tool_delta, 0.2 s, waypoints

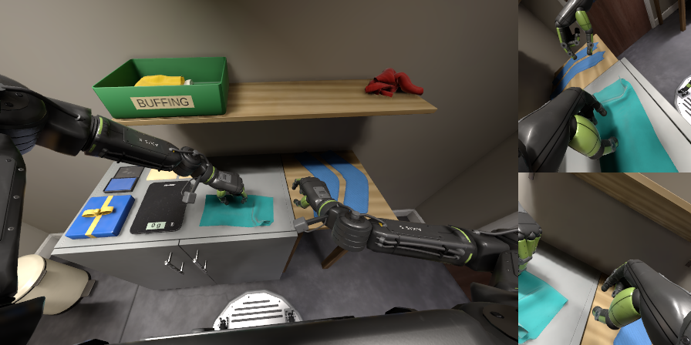R 120 469 325, -26 86 43, -7 -46 88, 17, tips 15 24 124, 15 69 125, 6 43 74, -10 40 66, -21 39 60. L -86 521 329, 3 100 1, -100 4 -8, 26, tips 15 -19 124, 15 -75 125, 6 -44 74, -10 -40 66, -21 -39 60. Base. Camera 1380, 0 74 67, 100 0 0

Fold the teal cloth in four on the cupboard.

R500500500500500500501t500500500i500500500m500500499r500500499l500500500 L498494510498500507501t500499500i500500500m500500500r500500500l501500499 B500500500
